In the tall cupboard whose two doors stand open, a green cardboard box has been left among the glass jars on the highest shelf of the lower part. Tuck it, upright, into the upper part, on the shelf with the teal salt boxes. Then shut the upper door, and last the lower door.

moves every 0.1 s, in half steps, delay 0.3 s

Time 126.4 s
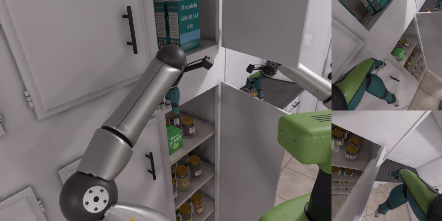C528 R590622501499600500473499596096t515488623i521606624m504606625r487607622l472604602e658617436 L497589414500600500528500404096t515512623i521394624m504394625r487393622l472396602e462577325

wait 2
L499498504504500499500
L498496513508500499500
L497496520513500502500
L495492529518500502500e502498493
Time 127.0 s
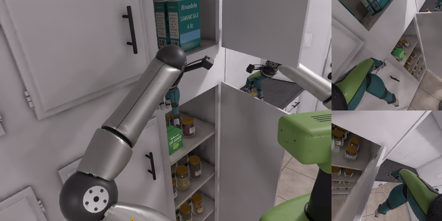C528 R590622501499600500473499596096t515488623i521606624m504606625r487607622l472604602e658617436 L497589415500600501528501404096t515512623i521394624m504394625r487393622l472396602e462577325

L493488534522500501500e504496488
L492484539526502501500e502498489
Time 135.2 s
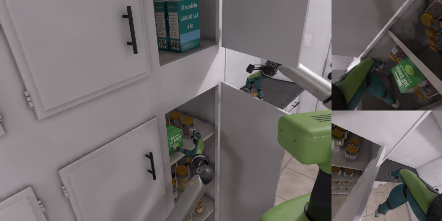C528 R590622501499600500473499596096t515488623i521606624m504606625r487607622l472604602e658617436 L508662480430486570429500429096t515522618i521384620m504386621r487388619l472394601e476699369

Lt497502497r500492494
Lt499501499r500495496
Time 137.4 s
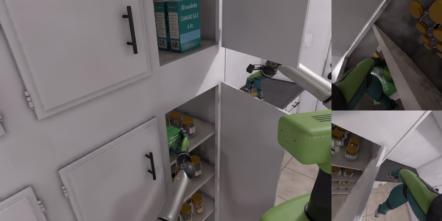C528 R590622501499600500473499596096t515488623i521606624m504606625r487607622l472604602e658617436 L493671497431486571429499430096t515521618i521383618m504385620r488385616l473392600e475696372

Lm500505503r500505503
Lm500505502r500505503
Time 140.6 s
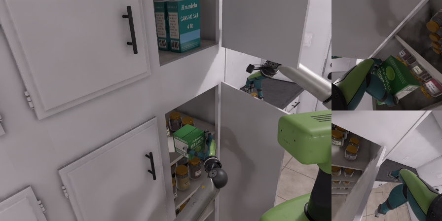C528 R590622501499600500473500596096t515488623i521606624m504606625r487607622l472604602e658617436 L523655467431486571428500430095t516508622i521395623m505400626r488399622l472394601e481701371

L507394491
L501392497e512432566
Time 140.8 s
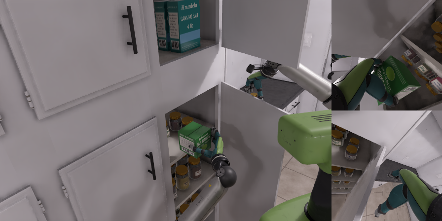C528 R590622501499600500473500596096t515488623i521606624m504606625r487607622l472604602e658617436 L527646462431486571429500430095t516509622i521396623m505401626r488400622l472394601e485699377

L499390498e507422563
L497390499502500499500e491402558
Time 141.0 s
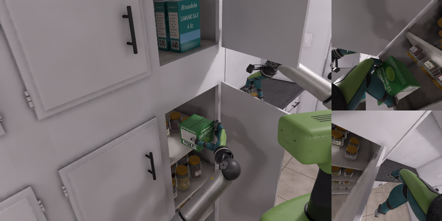C528 R590622501499600500473500596096t515488623i521606624m504606625r487607622l472604602e658617436 L528634461431486571429500430095t516509622i521396623m505401626r488400622l472394601e487693384

L497392499t496491501i500505501m500519499r501502500e493398551
L497390497e492394543
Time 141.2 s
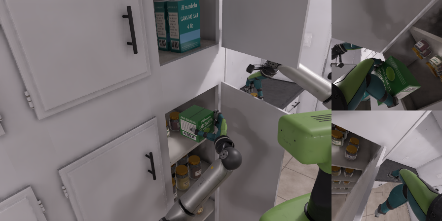C528 R590622501499600500473499596096t515488623i521606624m504606625r487607622l472604602e658617436 L528623461431486571429500430095t516509622i521396623m505401626r488400622l472394601e487685391

L499390498e494390536
L497390499i500503501r500503501e488384526
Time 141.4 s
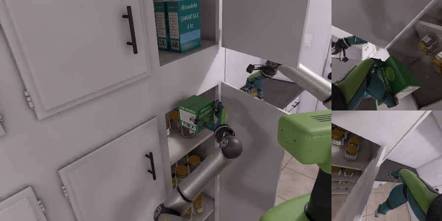C528 R590622501499600500473499596096t515488623i521606624m504606625r487607622l472604602e658617436 L527611461430486570429500430095t515509622i521397623m505401626r488400622l472394601e486673397

L497390499e489386517
L497392497e500396511
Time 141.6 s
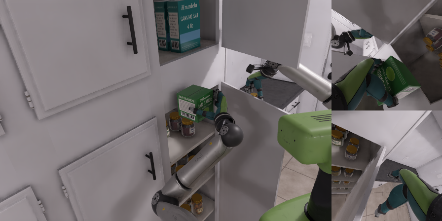C528 R590622501499600500473499596096t515488623i521606624m504606625r487607622l472604602e658617436 L527599461430486570429500430095t515509622i521398623m505401626r488400622l472394601e486662401

L499392496t497490502r500501500e496394501
L497394499e501400497
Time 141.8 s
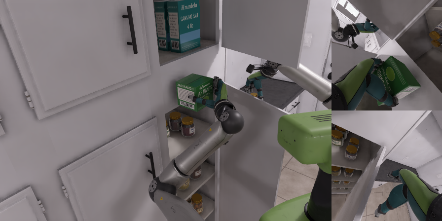C528 R590622501499600500473499596096t515488623i521606624m504606625r487607622l472604602e658617436 L527587461430486570429500429095t515509622i521397623m505401626r488400623l472394601e484649403

L494394502e501402491
L493398509502502499500m500518500e498408484
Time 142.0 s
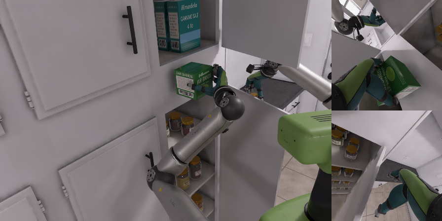C528 R590622501499600500473499596096t515488623i521606624m504606625r487607622l472604602e658617436 L527576460430486570429500429095t516509622i521397623m505401626r488400623l472394601e484638403

L486406514
L484432514m500520500
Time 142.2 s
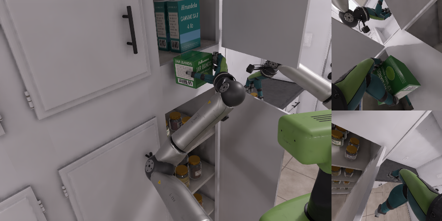C528 R590622501499600500473499596096t515488623i521606624m504606625r487607622l472604602e658617436 L526564461430486570429500429096t517509623i521395623m504399626r488399622l472394601e485627402

L488454513
L492478507
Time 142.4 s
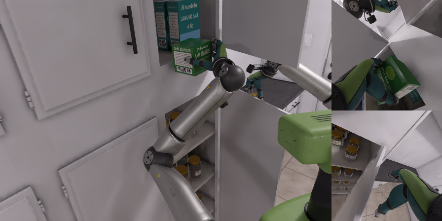C528 R590622501499600500473499596096t515488623i521606624m504606625r487607622l472604602e658617436 L525554462430486570429501429096t517508623i521394622m504399626r488399622l472394601e485618401

hold
hold
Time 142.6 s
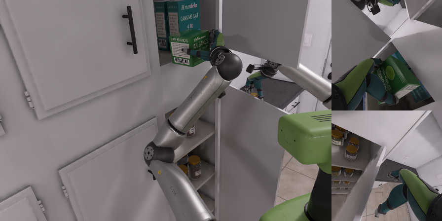C528 R590622501499600500473499596096t515488623i521606624m504606625r487607622l472604602e658617436 L523549463430486570429501430096t517508623i521394622m504399626r488399622l472394601e486615400

hold
hold
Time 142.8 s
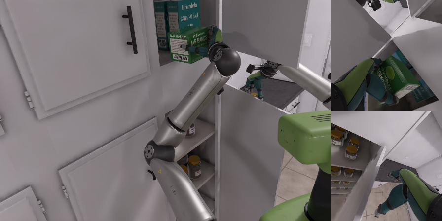C528 R590622501499600500473499596096t515488623i521606624m504606625r487607622l472604602e658617436 L523548464430486570429501430096t517508623i521394622m504399626r488399622l472394601e486615400

L489500512
L475500526
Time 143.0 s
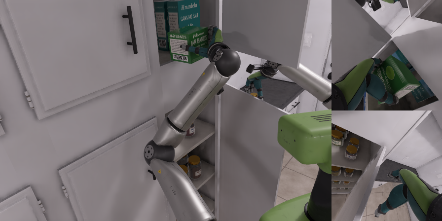C528 R590622501499600500473499596096t515488623i521606624m504606625r487607622l472604602e658617436 L523548464430486570429501430096t517508623i521394622m504399626r488399622l472394601e486615400

L460500542
L451500549t495490500i501507502m500521499
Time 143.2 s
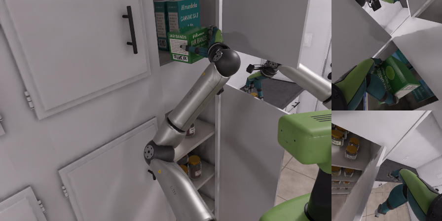C528 R590622501499600500473499596096t515488623i521606624m504606625r487607622l472604602e658617436 L522548465430486570429501430096t517508623i521394622m504399626r488399622l472394601e486615400

L447502555
L444502558
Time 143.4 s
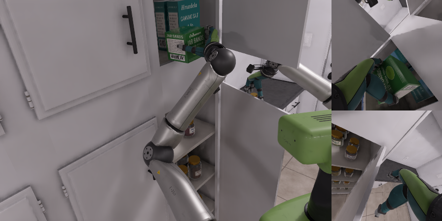C528 R590622501499600500473499596096t515488623i521606624m504606625r487607622l472604602e658617436 L518548469430486570429501430096t517508623i521394622m504399626r488399622l472394601e485616400

L444502558
L446502553
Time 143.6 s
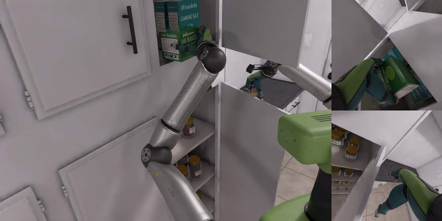C528 R590622501499600500473499596096t515488623i521606624m504606625r487607622l472604602e658617436 L512548475430486570429501430095t516507623i521394622m504399626r488398622l472394601e483618399

L449502548
L453504540
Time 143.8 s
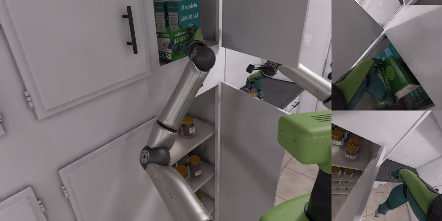C528 R590622501499600500473499596096t515488623i521606624m504606625r487607622l472604602e658617436 L506549481430486570429501430095t516507623i521395622m504399626r488399622l472394601e482619399

L460508531
L467512526
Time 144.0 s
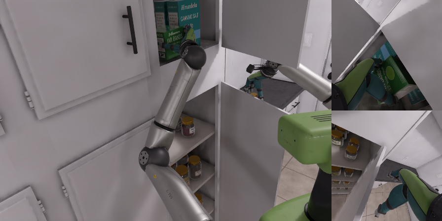C528 R590622501499600500473499596096t515488623i521606624m504606625r487607622l472604602e658617436 L500549487430486570429501430095t516507623i521395622m504399626r488399622l472394601e482619399

L478514516
L491514505
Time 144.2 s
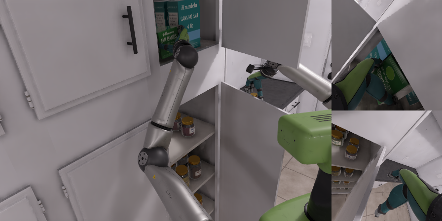C528 R590622501499600500473499596096t515488623i521606624m504606625r487607622l472604602e658617436 L496550490430486570429501430095t516508622i521396623m504400626r488399622l472394601e481620399

L500508500
L502504499
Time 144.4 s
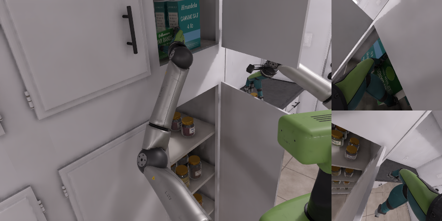C528 R590622501499600500473499596096t515488623i521606624m504606625r487607622l472604602e658617436 L493551492430486570429501430095t515509622i521396623m504400626r488400622l472394601e480621398

Lt499490502i500503501m500519499
hold
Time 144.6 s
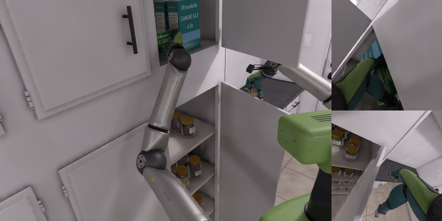C528 R590622501499600500473499596096t515488623i521606624m504606625r487607622l472604602e658617436 L493552492430485570429501430095t514509622i522397623m504401626r488400622l472394601e480622398

L500502500t500492501m500514500
Lt500498500i500502501m500506501r500501500
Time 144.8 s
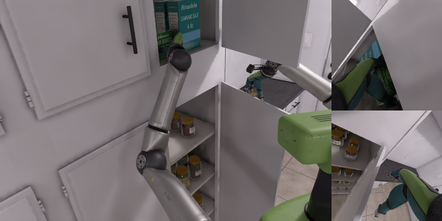C528 R590622501499600500473499596096t515488623i521606624m504606625r487607622l472604602e658617436 L493552492431485570429501430095t513509622i522397623m504400626r488399622l472394601e479622398

Lt500501498i500501500m500501500r500501500
Lt500503498i500501500m500501500r500499500l500498499
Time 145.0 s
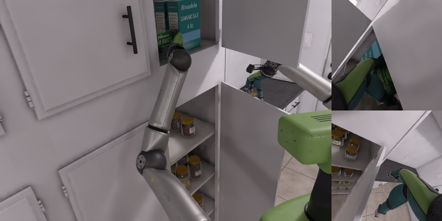C528 R590622501499600500473499596096t515488623i521606624m504606625r487607622l472604602e658617436 L493552492430486570429500430096t513508623i522395623m504399626r488398622l472394601e479622398

Lt500502498i500499500m500499500l500497498
Lt500503499m500498500r500498500l500497498
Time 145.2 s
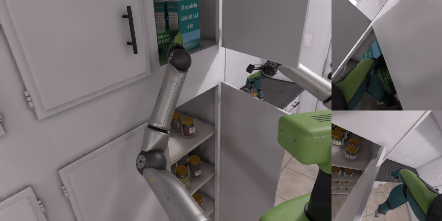C528 R590622501499600500473499596096t515488623i521606624m504606625r487607622l472604602e658617436 L493553492431486571429500430096t513509622i522395623m505398626r488398622l472394601e479622398

Lt500504499i500494500m500493498r500493498l500495496
Lt502514496i500487495m500485493r500489495l500492493
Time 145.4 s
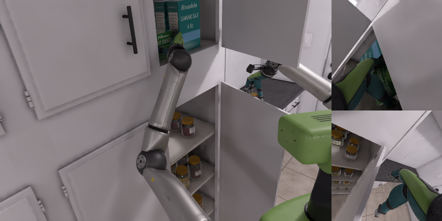C528 R590622501499600500473499596096t515488623i521606624m504606625r487607622l472604602e658617436 L493553492431486570429500430096t512512620i522395622m505398626r488397622l472393600e479622398

Lt503512496i499486492r500490495
Lt502509496i499491494r500491495l500497497
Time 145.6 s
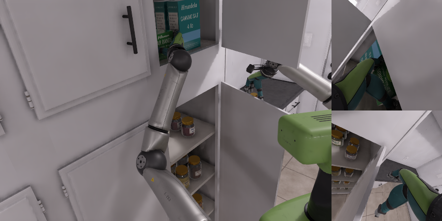C528 R590622501499600500473499596096t515488623i521606624m504606625r487607622l472604602e658617436 L493553492430485570429501430096t512513620i522392622m505396626r488395622l472390599e479622398

Lt500502498i500499498l500501501
Lt500499500i500503501
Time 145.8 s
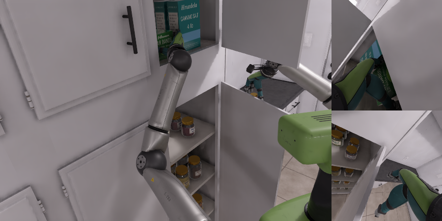C528 R590622501499600500473499596096t515488623i521606624m504606625r487607622l472604602e658617436 L493553492430485570429501430096t514523617i522382618m505385621r488387618l472385594e479622398

L501500497t500498502m499500500
L511498490t501498501i500502501
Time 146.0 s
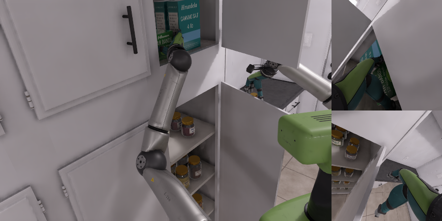C528 R590622501499600500473499596096t515488623i521606624m504606625r487607622l472604602e658617436 L493553492430485570429501430096t515525616i521379616m505382619r488383616l472385593e479622398

L522496479l500499500
L537496468
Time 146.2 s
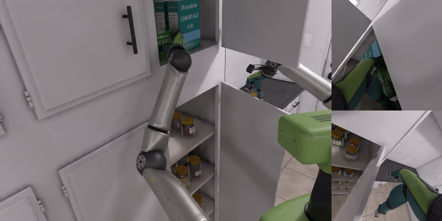C528 R590622501499600500473499596096t515488623i521606624m504606625r487607622l472604602e658617436 L493553492430485570429501430096t515524616i521382617m504382619r488382615l472386595e479622398

L549496459
L557496459
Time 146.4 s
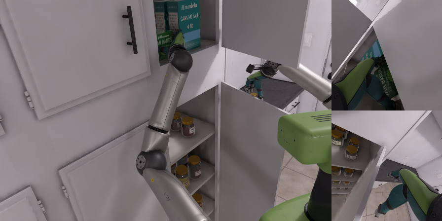C528 R590622501499600500473499596096t515488623i521606624m504606625r487607622l472604602e658617436 L495552490430485570429501430096t515523617i521383617m504382619r488382615l472386595e479622398

L559498462
L547498471
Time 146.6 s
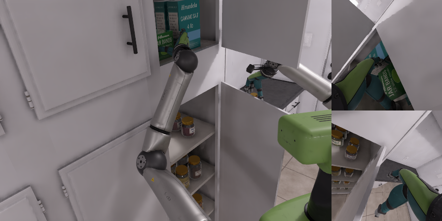C528 R590622501499600500473499596096t515488623i521606624m504606625r487607622l472604602e658617436 L501552486431485570429501430096t516523617i521383617m504382619r488382615l472385594e480622399

L531498480
L516500490
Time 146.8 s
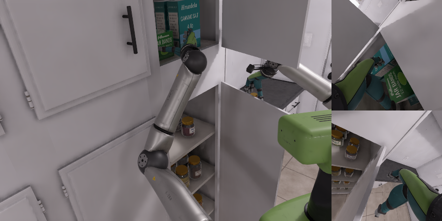C528 R590622501499600500473499596096t515488623i521606624m504606625r487607622l472604602e658617436 L507552481431485570429501430096t516523617i521383617m504382619r488382615l472385594e482621399

L506500498
hold
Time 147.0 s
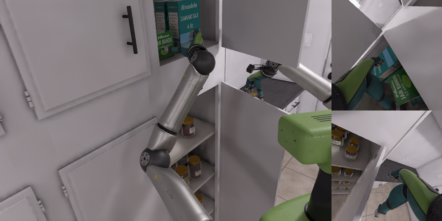C528 R590622501499600500473499596096t515488623i521606624m504606625r487607622l472604602e658617436 L511551479430485570429501430096t516523617i521383617m504382619r488382615l472385594e483621400

hold
R513510493498500507500t500502501i500498501m500497500r500497500l500498501 L507500483
